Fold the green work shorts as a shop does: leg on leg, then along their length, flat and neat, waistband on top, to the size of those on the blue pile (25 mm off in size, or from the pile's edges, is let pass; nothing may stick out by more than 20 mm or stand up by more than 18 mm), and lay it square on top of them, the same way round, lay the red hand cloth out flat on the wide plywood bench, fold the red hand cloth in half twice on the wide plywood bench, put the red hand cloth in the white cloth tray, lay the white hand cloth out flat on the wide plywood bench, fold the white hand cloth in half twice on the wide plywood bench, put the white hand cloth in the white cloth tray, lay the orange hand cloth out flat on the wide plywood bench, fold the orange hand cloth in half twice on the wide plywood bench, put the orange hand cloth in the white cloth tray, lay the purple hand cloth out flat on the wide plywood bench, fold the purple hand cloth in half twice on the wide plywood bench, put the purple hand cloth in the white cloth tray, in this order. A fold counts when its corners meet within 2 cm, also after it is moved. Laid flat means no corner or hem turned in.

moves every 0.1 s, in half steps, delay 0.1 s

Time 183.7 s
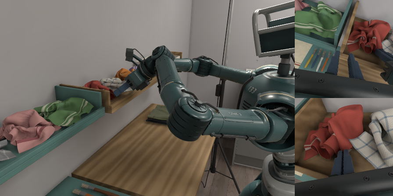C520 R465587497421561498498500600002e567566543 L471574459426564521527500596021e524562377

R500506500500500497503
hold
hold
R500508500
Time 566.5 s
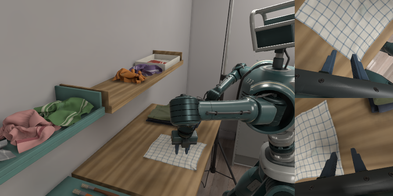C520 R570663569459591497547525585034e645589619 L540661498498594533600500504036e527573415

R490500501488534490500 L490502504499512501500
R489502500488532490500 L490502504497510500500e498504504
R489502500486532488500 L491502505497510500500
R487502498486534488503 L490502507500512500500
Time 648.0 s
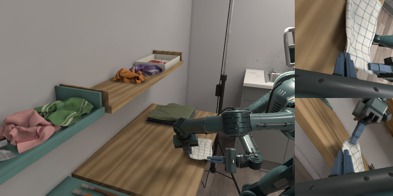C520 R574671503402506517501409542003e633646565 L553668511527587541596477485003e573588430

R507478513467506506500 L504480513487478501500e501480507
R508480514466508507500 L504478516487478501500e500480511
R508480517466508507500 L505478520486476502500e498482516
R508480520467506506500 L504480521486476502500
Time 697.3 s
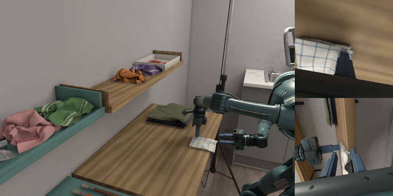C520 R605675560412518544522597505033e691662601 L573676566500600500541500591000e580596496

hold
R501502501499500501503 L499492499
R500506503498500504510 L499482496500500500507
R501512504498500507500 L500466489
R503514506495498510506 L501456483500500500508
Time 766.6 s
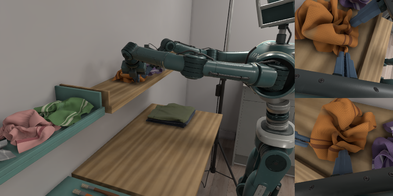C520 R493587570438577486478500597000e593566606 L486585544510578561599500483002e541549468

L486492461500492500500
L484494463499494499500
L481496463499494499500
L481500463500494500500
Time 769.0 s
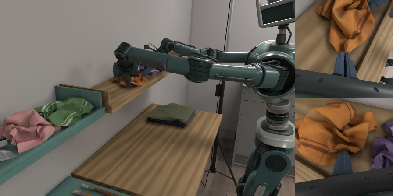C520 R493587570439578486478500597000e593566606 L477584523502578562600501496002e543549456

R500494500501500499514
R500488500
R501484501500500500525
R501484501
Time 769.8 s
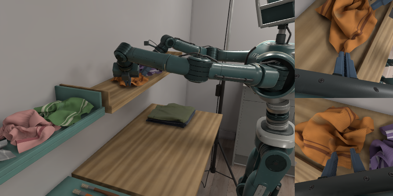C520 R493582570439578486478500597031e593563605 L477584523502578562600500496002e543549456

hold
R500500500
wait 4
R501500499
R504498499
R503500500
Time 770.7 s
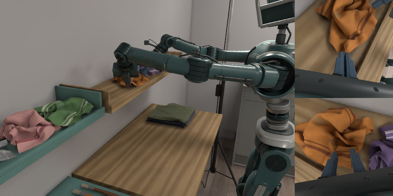C520 R494582570439578486478500597031e593562605 L477584523502578562600500496002e543549456

hold
hold
R502502496500502500500
R504504493499502501497
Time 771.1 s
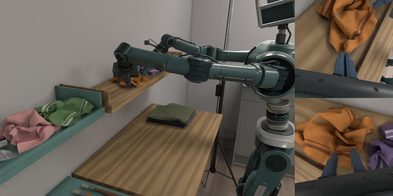C520 R494582571439578486478500598031e593563606 L477584523502578562600500496002e543549456

R506510492500504503500
R506512492
R506514492500504500500
R506516495500504500500
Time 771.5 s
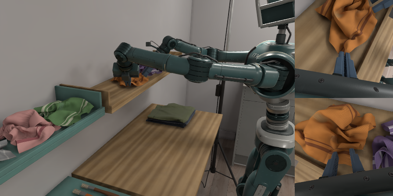C520 R495584569438577488480500598028e593564607 L477584523502578562600500496002e543549456

R503514497500504500500
R500510500
R500506500
hold
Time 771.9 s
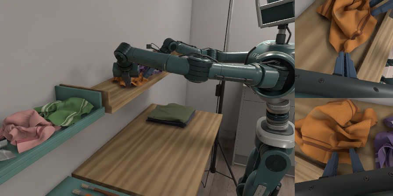C520 R496587568438577489483500598028e594566607 L477584523502578562600500496002e543549456

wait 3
R500504500
R500506500
R500508500
R500510500
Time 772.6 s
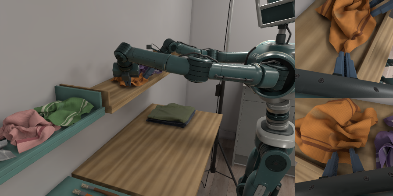C520 R496587568438577489483500598028e594567607 L477584523502578562600500496002e543549456

hold
R500510500499500499495
hold
hold
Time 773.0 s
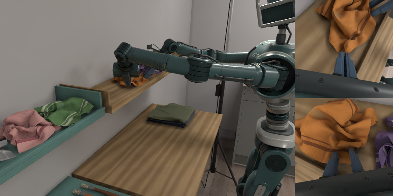C520 R496587568437577489483500598024e594567607 L477584523502578562600501496002e543549456

R500510500500500497500
R500510500500500497494
L499500501
hold
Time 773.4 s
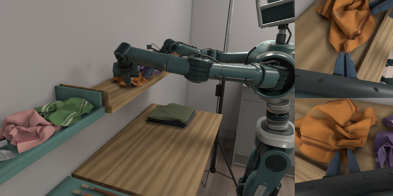C520 R496587568437577489483500599018e594567608 L477584523502578562600501496002e543549456

hold
R501510499500500497495
hold
R499510499500500497497
hold
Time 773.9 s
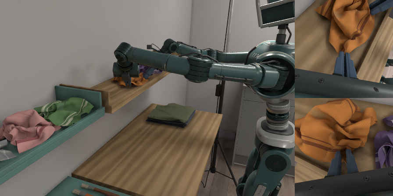C520 R496587568437577489483500599013e594567608 L477584523502578562600501496002e543549456

R500510500499500499495
R500510500499500499495
hold
hold
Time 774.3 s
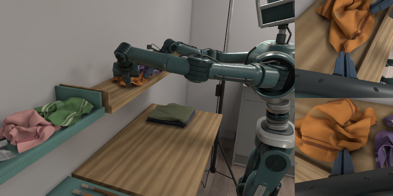C520 R496587568437577489483500599003e594567608 L477584523502578562600501496002e543549456

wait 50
R500508500 L500498500500498500500
R501502499 L501496499
R503496500500502497500 L503492497501498499500
R503488500 L504490499
R503482500501502499500 L506488500500498500500
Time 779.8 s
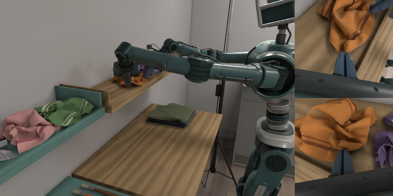C520 R496587568438578489484500599003e594567608 L478583522502578563600500497002e543549455

R503482500 L507488499500498500500
R503486500 L506492497
R503492500 L501494499
R501496501499500499500 L500496500
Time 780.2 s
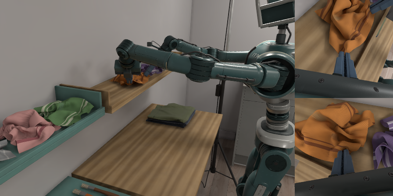C520 R497583568438578491484500599003e594564607 L479580522501578563600500498002e544548453

hold
L500502500500498500500
L500502500
hold
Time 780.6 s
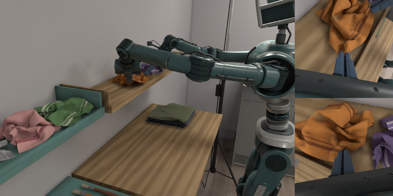C520 R497583568439578490484500599003e594564607 L479580522501578563600500498002e544548453

L500500500
L500498500
R501494499 L501494499
R506484500500502500500 L504486499
R511470500 L510476496500496500500
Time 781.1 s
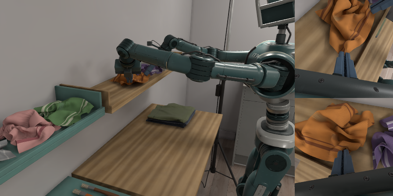C520 R497582568439578490484500599003e594564607 L479580522501578563600500499002e544548452

R517460501501502501500 L513468493500494500500
R521456499501504501500 L516464491500494497500
R524458499 L517462492500496497500
R524458499500502500500 L520464492500496500500
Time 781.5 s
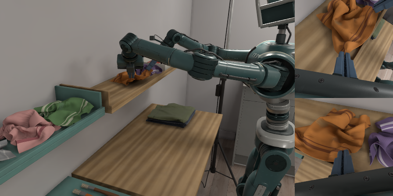C520 R501574568438578492487500599003e594560609 L482573521499578563600499502002e546545449

R527460499500504500500 L523464492499494501500
R531462501500504500500 L527466491500494500500
R535464500501504499500 L530464491500494500500
R537466498500504497500 L534466493499492499500
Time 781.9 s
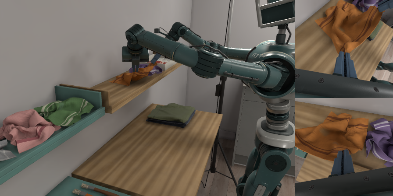C520 R507565568437578493489500599003e595556611 L487565519496578563600500506002e548542443

R540466498500504497500 L538468494499494499500
R541472500 L540474496499494499500
R542478501500504500500 L540478496497494500500
R544484503500506497500 L540484498497494500500
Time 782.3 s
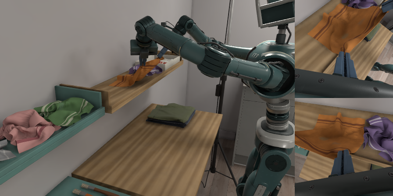C520 R516558568438579495492499600003e597553614 L495558518493578562599499512002e552539437

R545490504500506497500 L541490500499492499500e518490475
R547494506500506497500 L544494503499490499500
R546494509500506497500 L545494504497492500500
R546496511500504497500 L545496507496492498500
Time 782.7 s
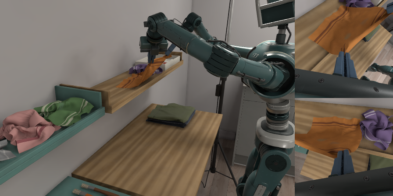C520 R526556569439579498496499600003e600552618 L504556518490579560598499518002e556537432

R546498511499504496500 L544496509496492498500
R535500508500504497500e514492517 L532498508497494500500
R521498505500502497500e511484512 L521500505
R510500502
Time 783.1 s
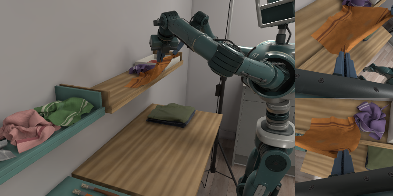C520 R535555571440580500500500600003e603552623 L513555520487581557597500523002e558536429

hold
L500500500
L501500501500498500500
hold
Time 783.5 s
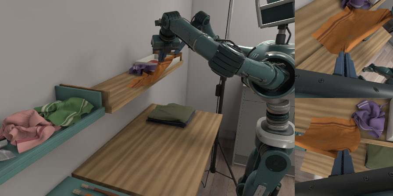C520 R537555571441581500500500600003e604551624 L514555520487581557597499523002e558537429

hold
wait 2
L501498499
hold
hold
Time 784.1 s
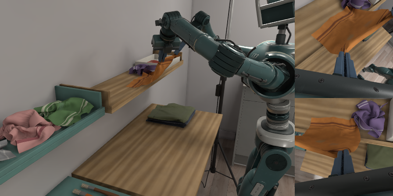C520 R537555571441581500500500600003e604551624 L515555520486581557597500524002e558537428

hold
B496501500
B485502500
B469505500
R507494496501502501500 B456507499
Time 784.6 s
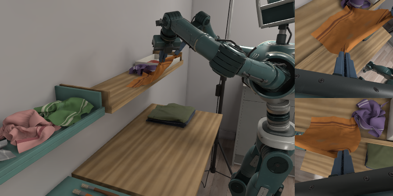C520 R538556570442581500500500600003e606551622 L516555519487581557597499524002e561537427

B448508499
B449508500
B455507500
B467505499
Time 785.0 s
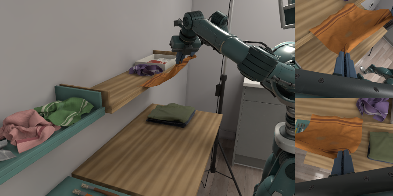C520 R557555558441581501501500600003e624551611 L535554507486581557597500524002e579537415

B481503499
hold
hold
hold
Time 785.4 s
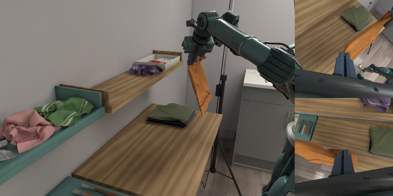C520 R566555553441581501501499600003e633551605 L544554501486581557597500524002e587537410

hold
R504498499
hold
hold
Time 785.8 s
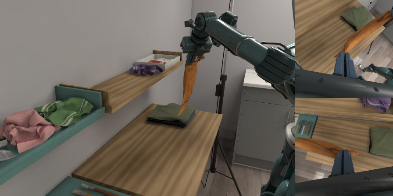C520 R565555553441581501501500600003e632551606 L543554502487581557597500524002e586537411

hold
hold
hold
hold
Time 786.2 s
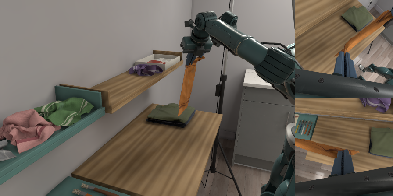C520 R565555553441581501501500600003e632551606 L543555502487581557597500524002e586537410

hold
hold
hold
hold
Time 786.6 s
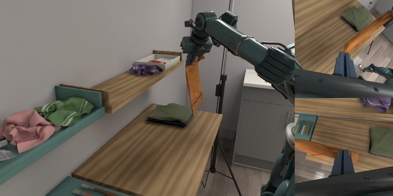C520 R565555553441581501501500600003e632551606 L543555502487581557597500524002e586537410

hold
hold
hold
hold
